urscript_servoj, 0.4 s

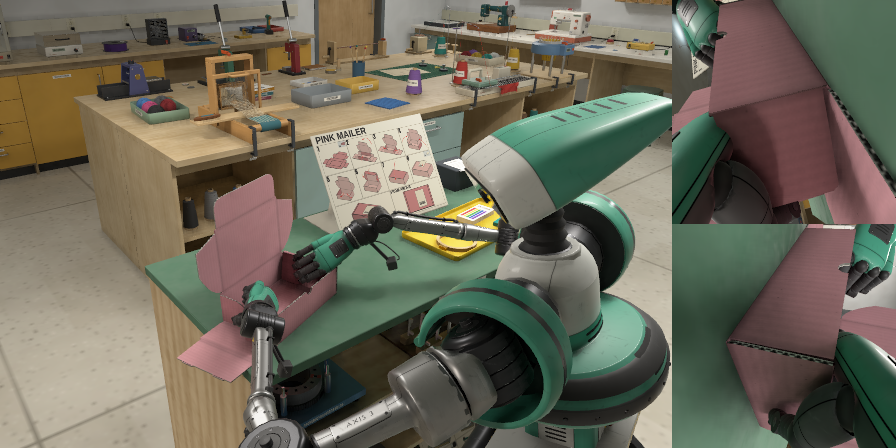R joints 57 47 -48 102 72 -42 -74, 625 -112 31, 77 5 -63, -7 100 -1, 14, tips 13 35 123, 21 65 125, 4 63 124, -13 59 122, -28 61 109. L joints 66 55 -68 108 48 -20 -45, 626 108 38, 88 -3 -47, -1 100 -8, 0, tips 18 -37 108, 19 -51 108, 6 -45 63, -10 -43 56, -22 -42 50. Torso joints 194. Base. Camera -132 835 734, 52 -74 -43, -82 -58 0
servoj([0.9982, 0.8236, -0.8456, 1.7787, 1.2587, -0.7407, -1.2880]) # right
rq_move(218) # right
set_thumb([0.013, 0.035, 0.123]) # right
set_index([0.021, 0.065, 0.125]) # right
set_middle([0.004, 0.063, 0.124]) # right
set_ring([-0.013, 0.059, 0.122]) # right
set_little([-0.028, 0.061, 0.109]) # right
servoj([1.1520, 0.9663, -1.1796, 1.8798, 0.8429, -0.3452, -0.7938]) # left
rq_move(255) # left
set_thumb([0.018, -0.037, 0.108]) # left
set_index([0.019, -0.051, 0.108]) # left
set_middle([0.006, -0.045, 0.063]) # left
set_ring([-0.010, -0.043, 0.056]) # left
set_little([-0.022, -0.042, 0.050]) # left
set_torso([0.194])
set_base([0.000, 0.000, 0.0000])

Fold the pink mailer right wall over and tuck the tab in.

servoj([1.0220, 0.8210, -0.8408, 1.7704, 1.2745, -0.7771, -1.2860]) # right
rq_move(254) # right
set_thumb([0.018, 0.063, 0.110]) # right
set_index([0.020, 0.045, 0.119]) # right
set_middle([0.004, 0.053, 0.122]) # right
set_ring([-0.012, 0.054, 0.119]) # right
set_little([-0.028, 0.059, 0.109]) # right
servoj([1.1210, 0.9647, -1.1772, 1.8645, 0.7997, -0.3015, -0.7983]) # left
rq_move(253) # left
set_thumb([0.021, -0.058, 0.094]) # left
set_index([0.023, -0.035, 0.095]) # left
set_ring([-0.010, -0.044, 0.056]) # left
set_base([0.000, 0.000, -0.0001])
